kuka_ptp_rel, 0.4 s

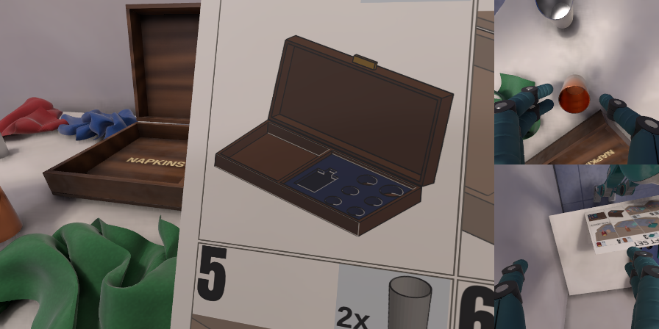R joints 12 146 13 79 -34 109 98, 310 -393 475, 0 0 -100, 0 100 0, 126, tips 0 -75 146, 12 74 147, -12 74 147. L joints 80 103 -86 132 -88 68 98, 306 367 63, -1 0 -100, 61 79 -1, 61, tips 0 39 146, 12 -39 146, -12 -39 146. Torso joints 482. Base. Head 17 29. Camera 195 27 204, 84 26 -48, 30 -96 0

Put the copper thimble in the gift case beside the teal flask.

R: PTP_REL {A1 -0.05, A2 0.02, A3 0.01, A4 -0.02, A5 0.01, A6 -0.01, A7 -0.01}
L: PTP_REL {A1 -0.91, A2 -0.57, A3 -0.41, A4 -0.20, A5 -1.09, A6 -0.91, A7 0.38}
